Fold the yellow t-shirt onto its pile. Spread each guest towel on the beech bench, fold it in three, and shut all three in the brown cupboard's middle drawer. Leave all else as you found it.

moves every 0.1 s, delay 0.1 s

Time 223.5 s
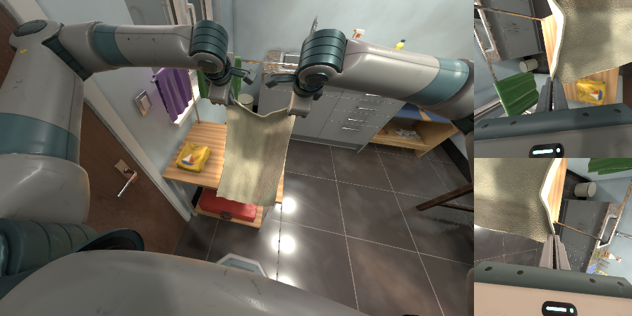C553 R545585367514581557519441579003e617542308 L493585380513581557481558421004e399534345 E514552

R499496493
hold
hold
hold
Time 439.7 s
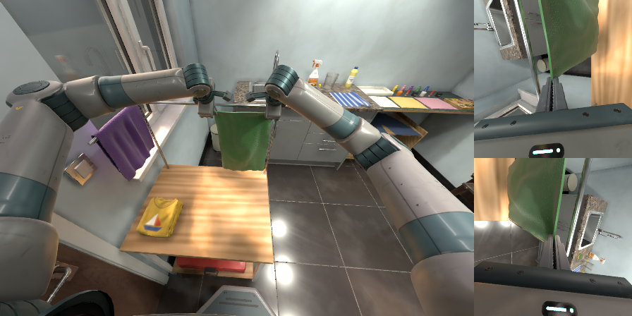C546 R532592408505574567505433574003e597576326 L473592412505574567495567426003e392545332 E504545

hold
hold
hold
hold
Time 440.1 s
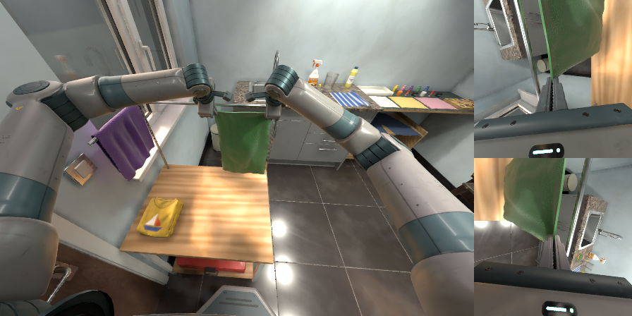C546 R532592408505574567505433574003e597576326 L473592412505574567495567426003e392545332 E504545

hold
hold
hold
hold
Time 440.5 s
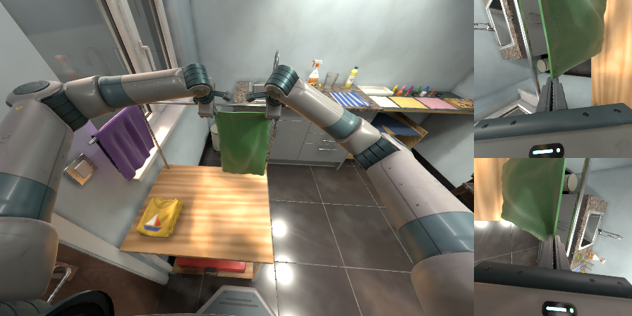C546 R532592408505574567505433574003e597576326 L473592412505574567495567426003e392545332 E504545

hold
hold
hold
hold
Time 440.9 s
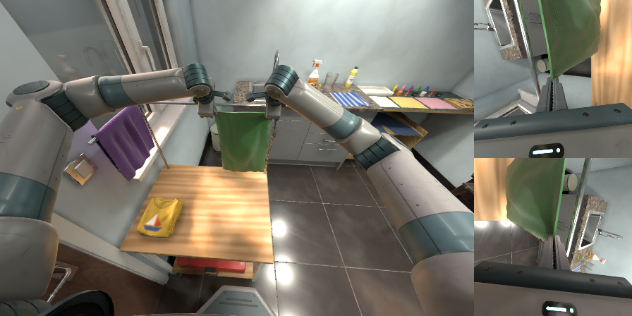C546 R532592408505574567505433574003e597576326 L473592412505574567495567426003e392545332 E504545

hold
hold
hold
hold
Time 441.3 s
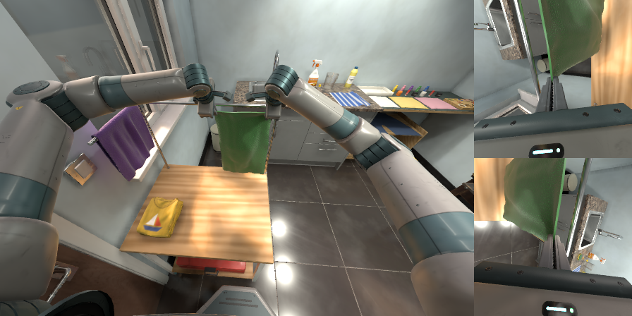C546 R532592408505574567505433574003e597576326 L473592412505574567495567426003e392545332 E504545

hold
hold
hold
hold
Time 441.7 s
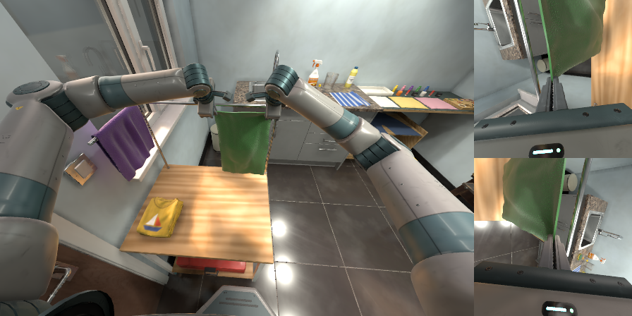C546 R532592408505574567505433574003e597576326 L473592412505574567495567426003e392545332 E504545

hold
hold
hold
hold
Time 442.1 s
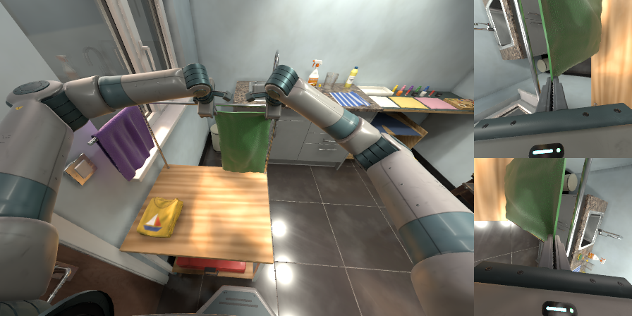C546 R532592408505574567505433574003e597576326 L473592412505574567495567426003e392545332 E504545

hold
hold
hold
hold
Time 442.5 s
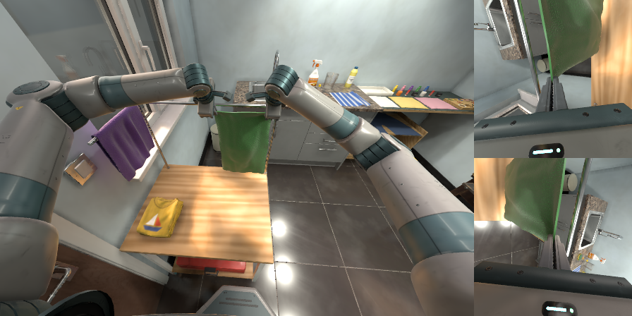C546 R532592408505574567505433574003e597576326 L473592412505574567495567426003e392545332 E504545

hold
hold
hold
hold
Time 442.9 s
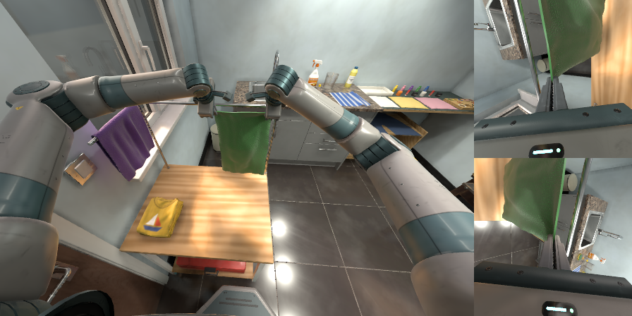C546 R532592408505574567505433574003e597576326 L473592412505574567495567426003e392545332 E504545

hold
hold
hold
hold
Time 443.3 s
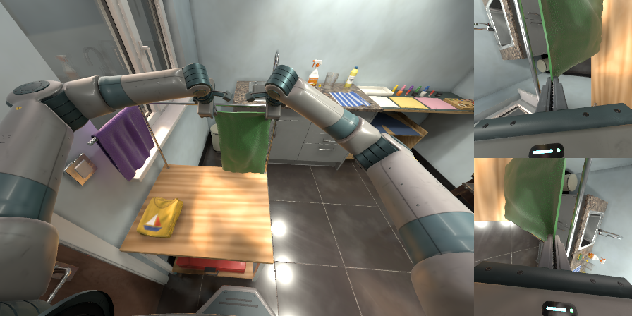C546 R532592408505574567505433574003e597576326 L473592412505574567495567426003e392545332 E504545

hold
hold
hold
hold
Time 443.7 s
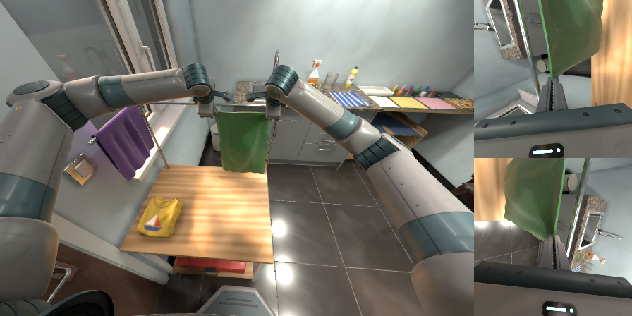C546 R532592408505574567505433574003e597576326 L473592412505574567495567426003e392545332 E504545

hold
hold
hold
R502502502 L502502503
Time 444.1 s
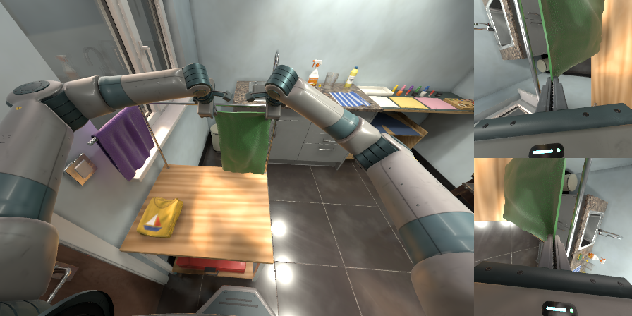C546 R532592408505574567505433574003e597576326 L473592412505574567495567426003e392545332 E504545

R503506505 L503506506
R504511506 L504511507
R503516503500501500500 L503516504
R502520493 L502520494
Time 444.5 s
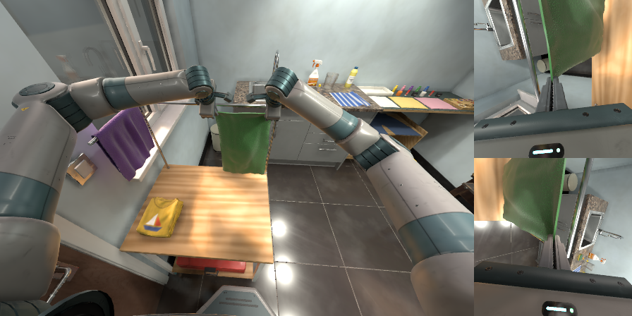C546 R532594410505574567505433574003e597577325 L474594414505574567495567426003e393546333 E504545

R500523482 L500523483
R499524474 L498524474500501500500
R498524471499500500500 L498524470
R498525470 L498524470499500500500
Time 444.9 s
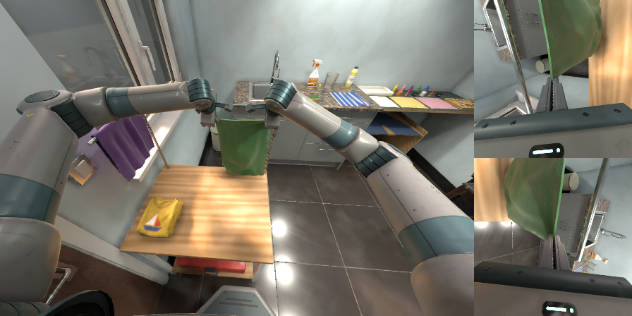C546 R532602405505574567505432574003e599582323 L474602410505574567495567426003e392550332 E504545

R498525471 L498525471
R498525472 L498525472498500500500
R498525472 L498525472
R498525471498500500500 L498524471e496512497
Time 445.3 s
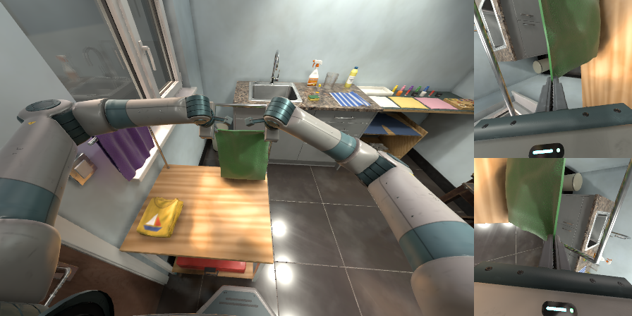C546 R532611395505574567506433574003e602589320 L473611400505575566494567426003e388556331 E504545

R499524471 L498524470e496511497
R499524471 L498524470499500501500
R499524471 L498524471
R498524471 L498524471
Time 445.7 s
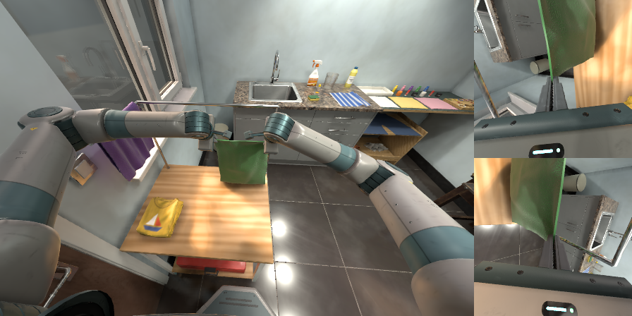C545 R531619387505575566505434575003e604595316 L472619391505575566494566425003e386560330 E504545

R498524471499500501500 L498524471498500500500
R498524471 L498523471
R498523471498500500500 L498523471
R498524470 L498524471
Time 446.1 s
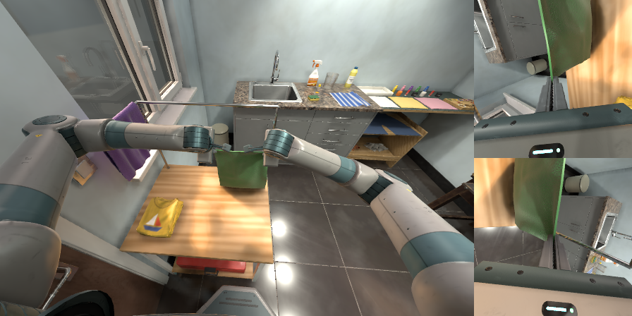C545 R530626379505575565506434575003e605600313 L472626384505576565494565424003e385564329 E504545

R498524471 L498524471
R498524471499500500500 L498524471499500500500
R498524471 L498524471
R498524471499500500500 L499524471
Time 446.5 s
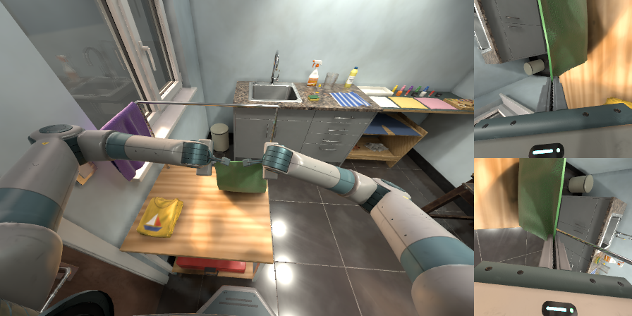C545 R530634369505576565506435576003e606607309 L471634374505576564494565424003e384571327 E504545

R498524471498500500500 L499524471499500500500e501516497
R498524471 L498524471
R498524471 L498524471498500501500
R498524471 L498524471
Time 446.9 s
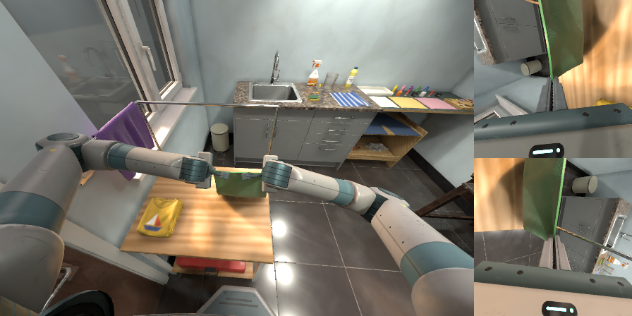C545 R529641362505577564506436577003e606611306 L470641366505577564494564424003e383575326 E504545

R498525471499500500500 L498524471
R499525471498500500500 L498525471498500500500
R499525471 L498525471
R499524472 L498525471
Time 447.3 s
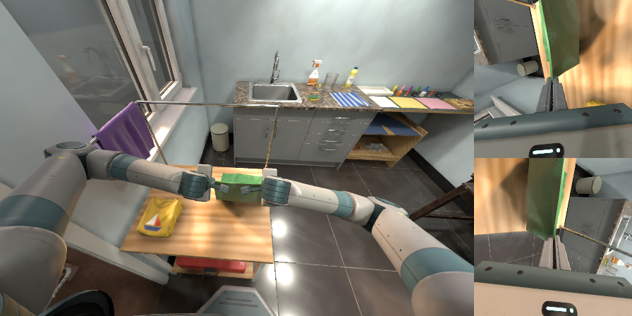C545 R528650352505578563506437578003e607618300 L470650357505578563494563422003e384583324 E504545

R498524472 L498525471
R498524472498500500500 L499524472499500500500e503520494
R498525471e502513485 L498524472e503519494
R498525471 L498524472498500500500
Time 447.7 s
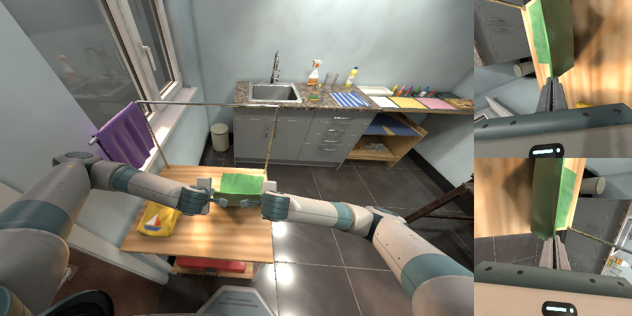C545 R528657345505578562506438578003e607622296 L469657349505578562494562422003e384589322 E504545

R498525472 L498525471
R498525472498500501500 L498525471
R498525472 L498525472499500500500
R498525472 L498525472499500501500
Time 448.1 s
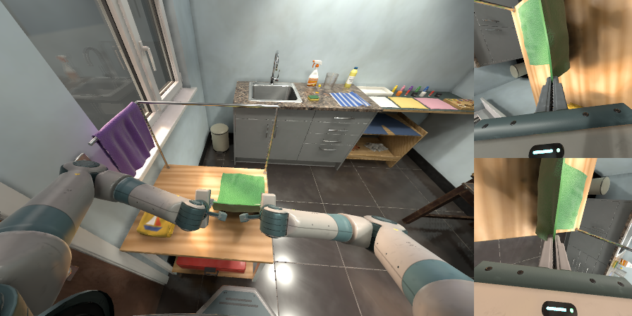C545 R527666335505579561506439579003e607628289 L468666340505579561494561421003e385597319 E504545

R498525472499500500500 L499525472
R498526472 L499526472498500500500e504520491
R498526473498500500500 L498526473e504519490
R498526473 L497526473498500500500
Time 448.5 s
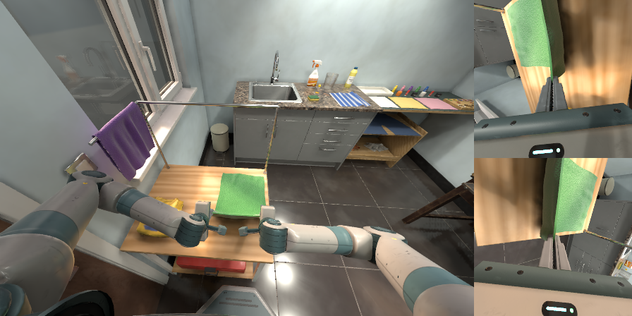C545 R526674328504580560506440580003e607631285 L468673332505580560494560420003e386603316 E504545

R498526473 L497526473
R498526472 L498526473
R498526472499500500500 L498526472498500500500
R498526473498500500500e500509484 L499526473
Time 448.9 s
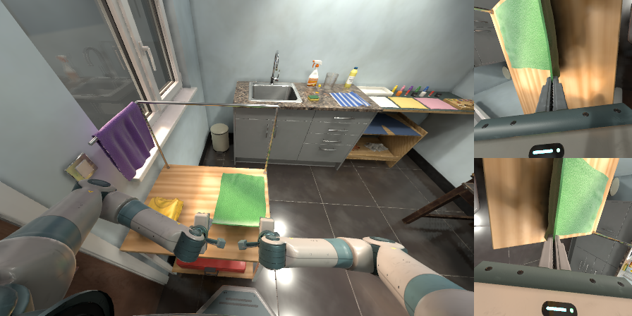C545 R526683319504581559506441580003e607637277 L467683323505581559494559419003e386611311 E504545

R499527474e500508485 L498526473
R499527474 L498527474
R499528475 L498527475499500500500e505518488
R498528475498500501500 L498528475498500500500e505517488
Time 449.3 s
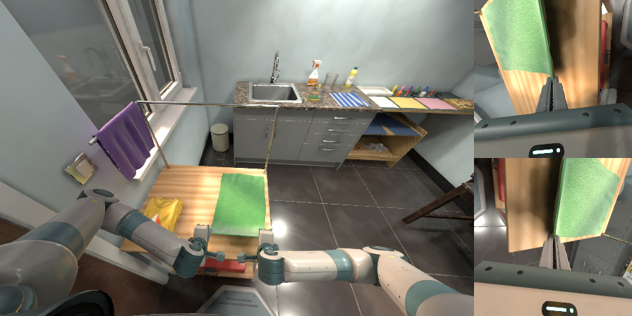C545 R525691312505581558506442581003e607639273 L467691316505581558494558419003e387616308 E504545

R499528476 L498528476e505515489
R498526478 L499526478498500500500
R499523481498500500500 L499524481498500500500
R499518485 L499518485
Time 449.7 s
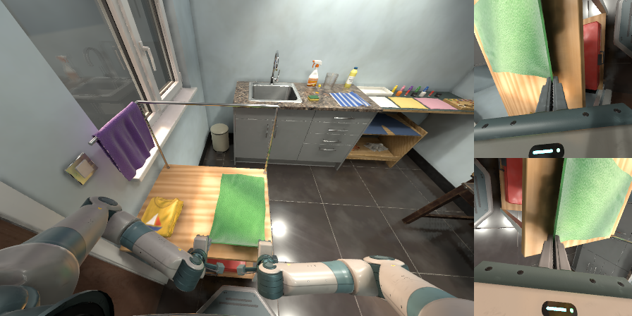C545 R525699305504582557507443582003e606642268 L466699310504582557494557418003e388621304 E504545

R499514489 L499514489
hold
L500503496
R500501498
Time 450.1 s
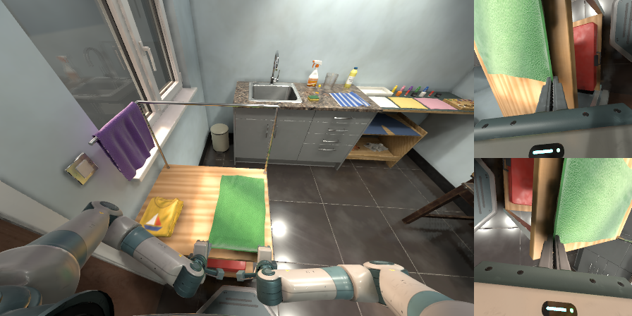C545 R525704302504583556506444583003e606643265 L466704307505583556494556417003e389624302 E504545

L500500498
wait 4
R500500500 L500500500
hold
hold
L500500499
hold
hold
R500498498500499500514 L500498497500500501515
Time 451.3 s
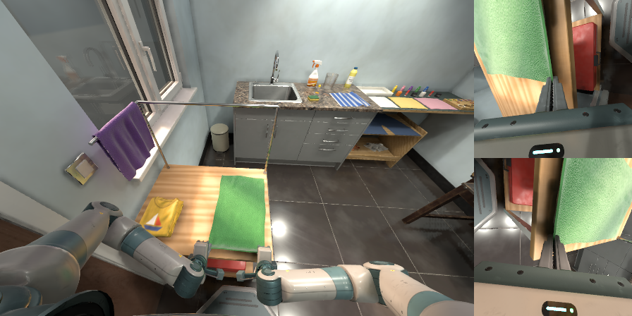C545 R524704302504583556507444583003e606643265 L466704306505583556494556417003e389624301 E504545

R500497496500499500521 L500497496500500501521
R500496493 L500497493
R500497490499500500503 L499497490499500500503
R499497486498500500500 L499497486498500500500
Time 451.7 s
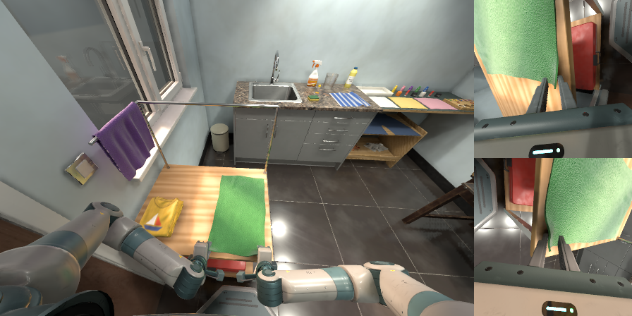C545 R524704301504583556506444583027e606643264 L466704305504583556493556417027e389625301 E504545

R499498484497500500500 L499497484497500500500
R499497482496500500500 L499497482496500500500
R499497482495500501500 L499497482496500501500e501501499
R499496482494500501500 L499496482495500501500e501500501
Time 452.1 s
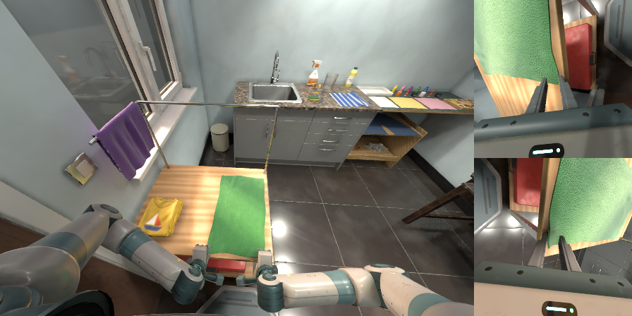C545 R524703297504584553506446584027e606644263 L466703301504585553494553416027e389625300 E504545

R499494483494500501500 L499495483494500501500
R499493487493500500500 L500493487492500501500
R500491491492500500500e499497508 L500491492492500501500
R499489496491500500500e500496512 L500489496491500500500
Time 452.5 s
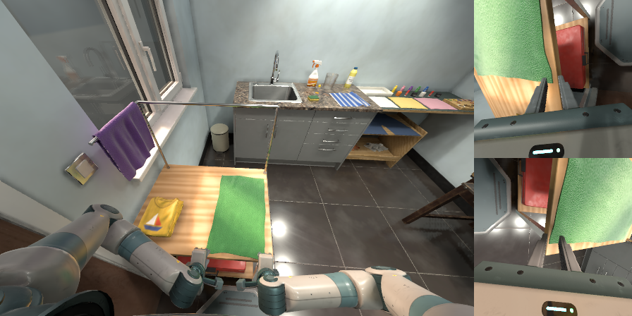C545 R524702292503588548506452588027e606644262 L465702296503588548493548413027e389625300 E504545

R500487499491500501500e500495513 L500487498491500500500
R500487500492500501500e500495512 L500486500492500500500
R500487500493500501500 L500486501493500501500
R501489501495500500500 L500489502495500501500
